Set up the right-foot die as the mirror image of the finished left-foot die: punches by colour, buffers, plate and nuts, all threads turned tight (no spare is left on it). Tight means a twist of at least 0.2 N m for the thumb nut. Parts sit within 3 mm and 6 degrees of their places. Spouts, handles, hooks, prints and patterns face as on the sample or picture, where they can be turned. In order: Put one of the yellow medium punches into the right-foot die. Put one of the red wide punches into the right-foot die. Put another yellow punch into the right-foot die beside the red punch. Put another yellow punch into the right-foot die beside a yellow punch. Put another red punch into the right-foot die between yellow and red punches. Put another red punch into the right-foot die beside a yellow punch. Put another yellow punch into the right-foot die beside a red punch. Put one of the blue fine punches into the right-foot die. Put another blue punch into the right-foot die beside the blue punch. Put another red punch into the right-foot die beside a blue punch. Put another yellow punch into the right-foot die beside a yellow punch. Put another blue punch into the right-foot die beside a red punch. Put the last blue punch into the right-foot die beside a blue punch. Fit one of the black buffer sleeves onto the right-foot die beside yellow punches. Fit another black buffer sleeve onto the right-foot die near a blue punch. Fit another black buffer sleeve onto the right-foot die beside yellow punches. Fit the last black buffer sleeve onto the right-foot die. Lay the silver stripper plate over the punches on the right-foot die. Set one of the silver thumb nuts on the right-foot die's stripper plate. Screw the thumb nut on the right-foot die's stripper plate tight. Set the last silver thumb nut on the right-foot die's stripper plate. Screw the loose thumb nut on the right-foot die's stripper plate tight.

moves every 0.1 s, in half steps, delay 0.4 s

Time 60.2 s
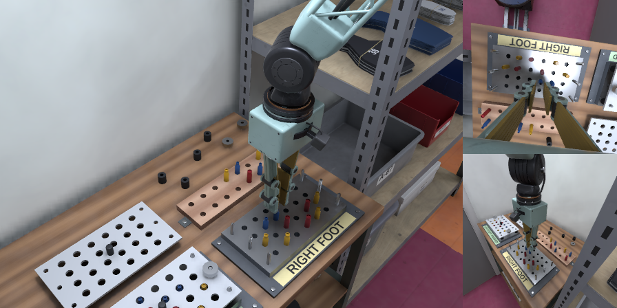C542 R524684427500600501429500429020e593507401

R467528569
R479538542
R492542516
R500538503
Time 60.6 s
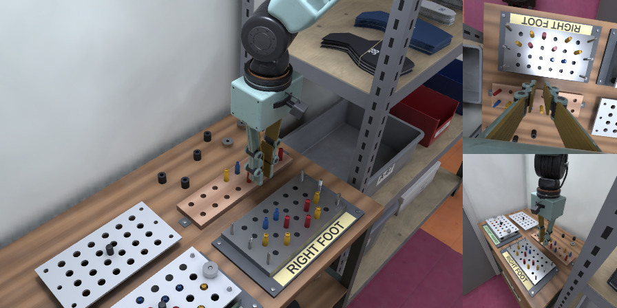C542 R515684446501600499429500429020e591517412

R500530500
R500518500
hold
hold
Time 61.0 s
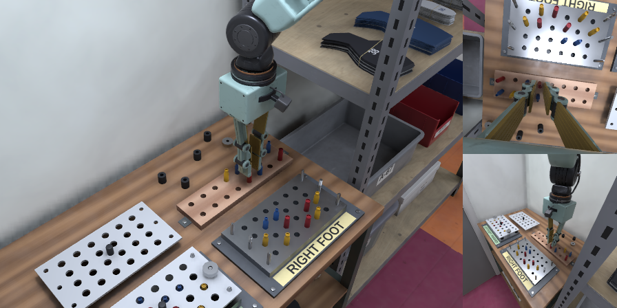C542 R512692452501600499429500429020e587524416

hold
R499500498500500500489
hold
hold
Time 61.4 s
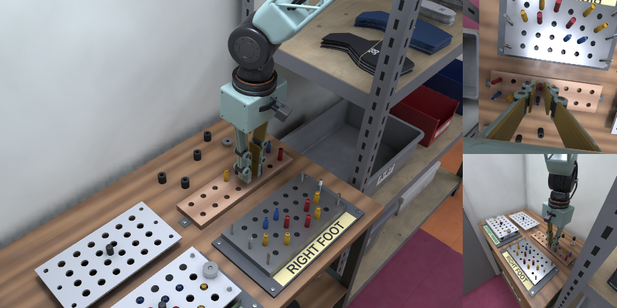C542 R512694452500600500429500429020e587525416

hold
R500498500
R500486500
R502472499
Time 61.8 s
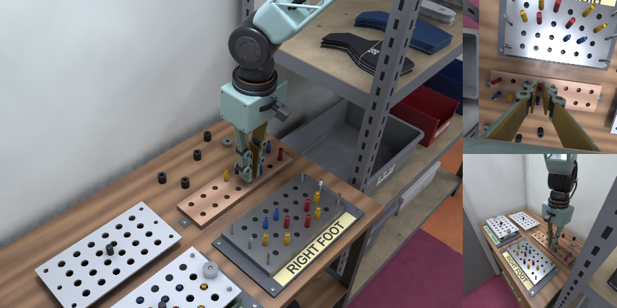C542 R512694451500600500429500429011e587525416

R507458492
R516452482
R535456457
R552470437
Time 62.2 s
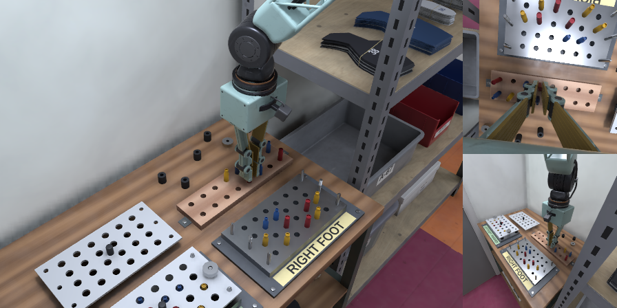C542 R512692451500600500429500429010e588523416

R564482422
R565490421
R557502433
R543518448
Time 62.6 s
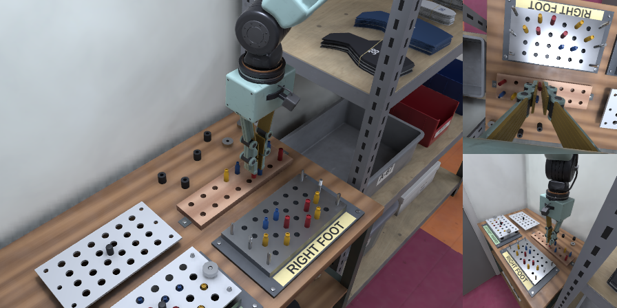C542 R519683443499600501429500429010e593512410

R523528472
R509530488
R502520499
hold
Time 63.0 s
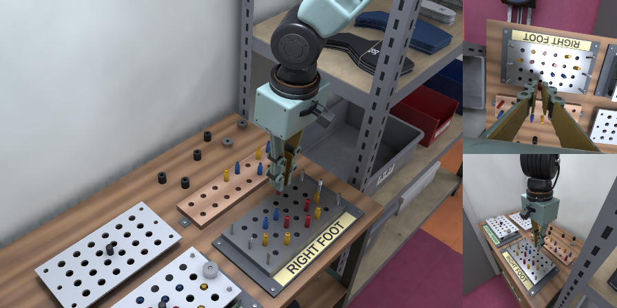C542 R531683429498600501429500429010e597503402

R500498500
hold
R500502500
R500508500
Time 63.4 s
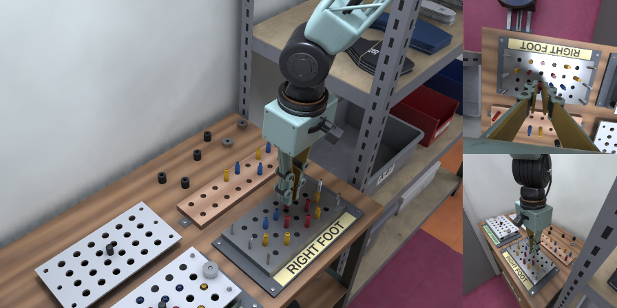C542 R532688427500600501429500429010e595506403

R500514500
R498520501
R500522500
R500522500
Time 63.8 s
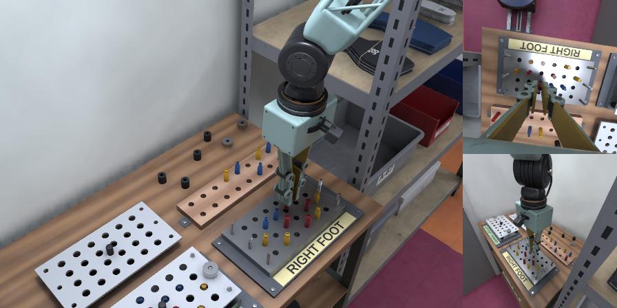C542 R533688427500600500429500429010e595506403

R500518500
R500508500
hold
hold
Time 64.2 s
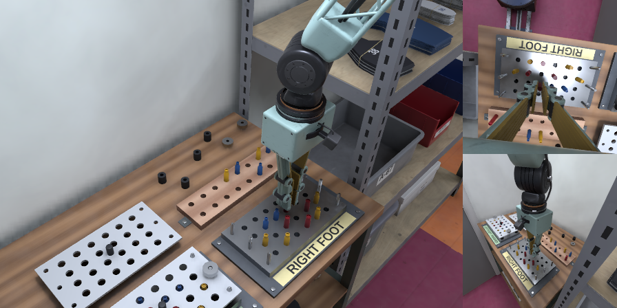C542 R532692427500600500429500429010e593509404

R500502500500500500509
hold
hold
hold
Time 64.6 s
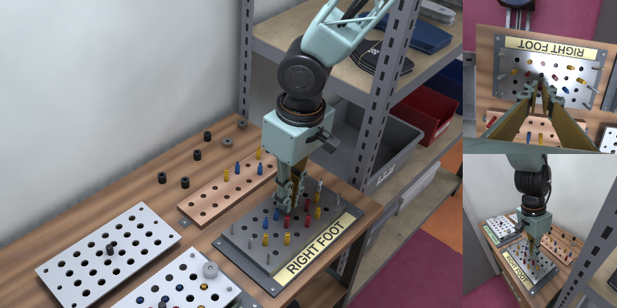C542 R532693427500600500429500429010e592510404

R500492500
R500478500
R497462502
R488450507
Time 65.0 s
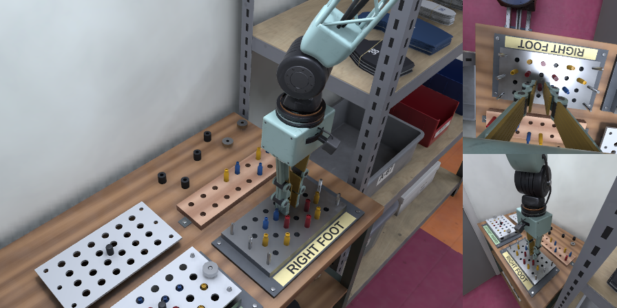C542 R532694427500600500429500429020e592510404

R470454521
R445466540
R427486557
R417502562
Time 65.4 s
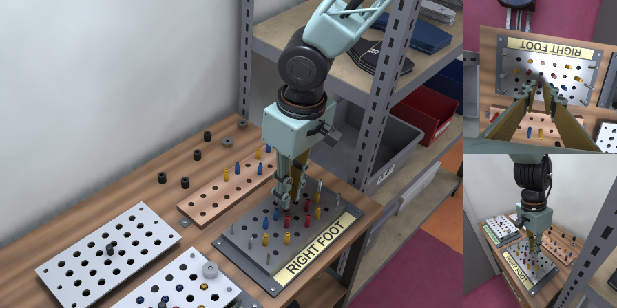C542 R531685428499600500429500429020e595505403

R414508565
R412510566
R418516561
R431528551
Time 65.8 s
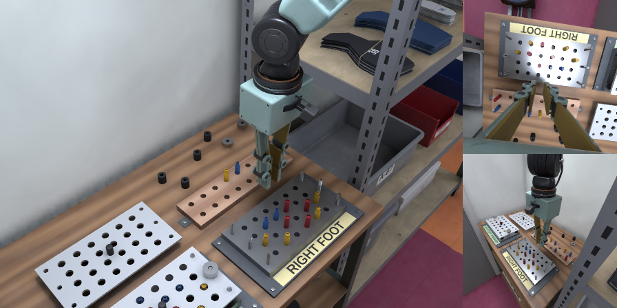C542 R518682438501600500429500429020e592512407

R453538537
R478544520
R494540505
R498534501
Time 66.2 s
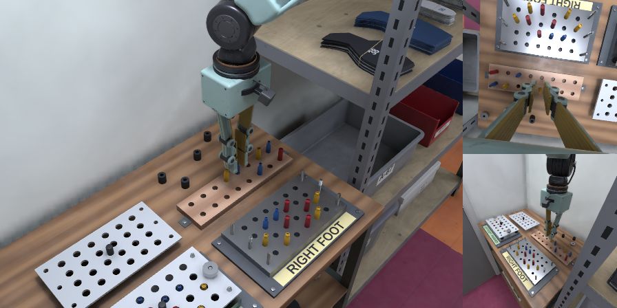C542 R499686452502600499429501429020e584528414

R500524500
R500512500
R500502500
hold
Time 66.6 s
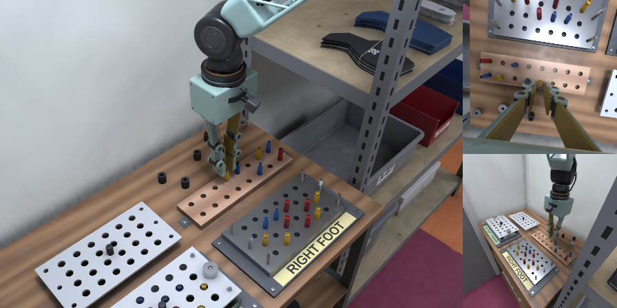C542 R498693453501600500429500429020e581535416

hold
R500500500500500500489
hold
hold
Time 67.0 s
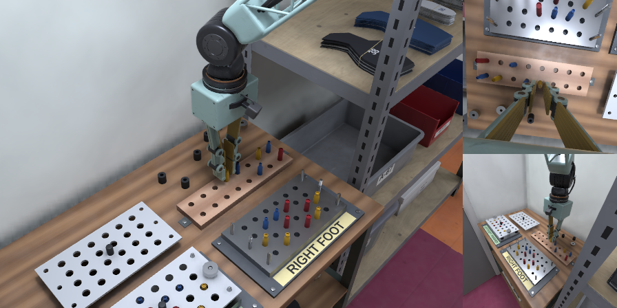C542 R498694453500600500429500429020e581535416

R500502500500500500496
hold
hold
R500492500
R500478500
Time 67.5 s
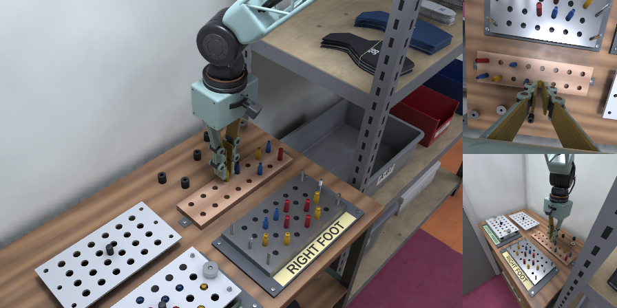C542 R498694453500600500429500429010e581535416

R509462498
R519452495
R544454488
R575466479
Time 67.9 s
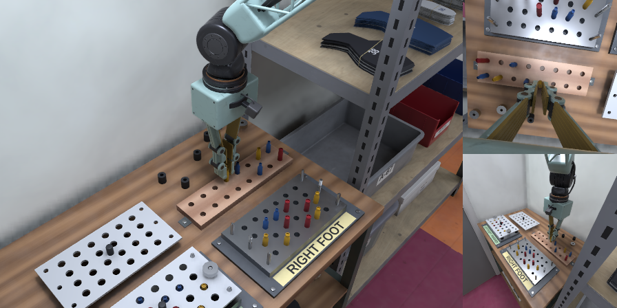C542 R498692453500600500429500429010e582534416

R597480472
R608486469
R609490468
R609492468
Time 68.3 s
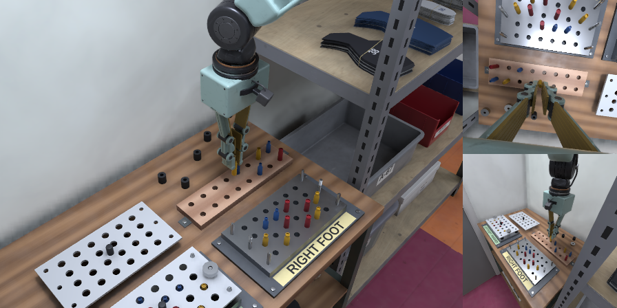C542 R507684451499600501429500429010e588521414

R600500472
R586512476
R559524484
R529532492
